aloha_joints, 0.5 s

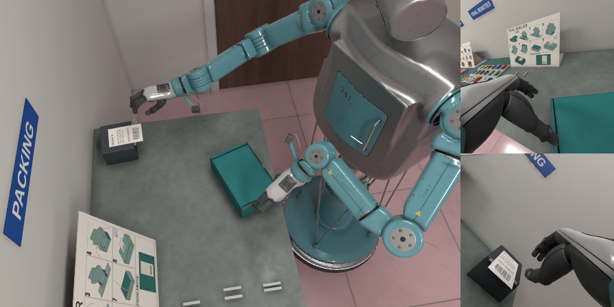R joints 22 42 -18 92 -13 -41 56, 612 -444 161, 56 -26 -78, 76 -21 61, 29, tips 15 25 124, 21 69 125, 4 69 125. L joints 50 25 -74 120 11 -92 107, 434 18 133, 13 -38 -91, -94 -35 2, 92, tips 15 7 125, 21 -100 125, 4 -100 125. Torso joints 370. Base. Camera 804 453 1211, -28 -47 -84, -85 53 -2
[0.879, 0.428, -1.294, 2.095, 0.200, -1.599, 1.875, 0.96, 0.015, 0.007, 0.125, 0.021, -0.100, 0.125, 0.004, -0.100, 0.125, 0.385, 0.738, -0.311, 1.613, -0.227, -0.718, 0.974, 0.30, 0.015, 0.025, 0.124, 0.021, 0.069, 0.125, 0.004, 0.069, 0.125, 0.370, 0.000, 0.000, 0.000]

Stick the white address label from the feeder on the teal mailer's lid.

[0.879, 0.428, -1.294, 2.095, 0.200, -1.599, 1.875, 0.96, 0.015, 0.007, 0.125, 0.021, -0.100, 0.125, 0.004, -0.100, 0.125, 0.249, 0.554, -0.190, 1.558, -0.698, -0.526, 1.202, 0.26, 0.015, 0.026, 0.124, 0.021, 0.068, 0.125, 0.005, 0.069, 0.125, 0.370, 0.000, 0.000, 0.000]
